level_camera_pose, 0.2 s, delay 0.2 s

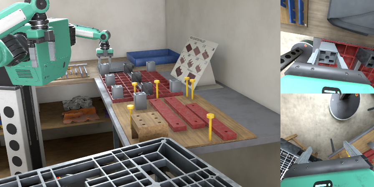R -372 239 1241, 0 100 0, 29 0 96, 110. L -266 491 2266, -7 100 4, 97 6 22, 56. Base. Camera 576, -1 29 96, 100 4 0
R407560560500600500529500596110 L433623816493600504597506522056 B500500500

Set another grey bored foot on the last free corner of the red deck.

L432625817499600499598501522046
